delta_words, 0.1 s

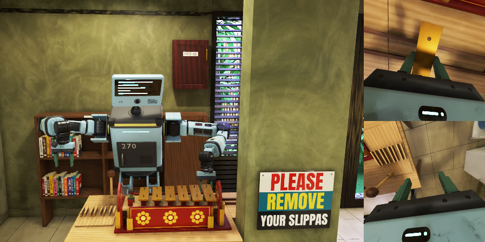R -641 525 1668, 0 100 0, -100 0 -6, 70. L 150 730 1797, 0 97 -24, -100 0 -2, 46. Base. Camera 1538, 0 17 99, 100 -1 0

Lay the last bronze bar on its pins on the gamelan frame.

R right 0 L left 1 up 59 near 1 tipaway 0 close 12 B500500500
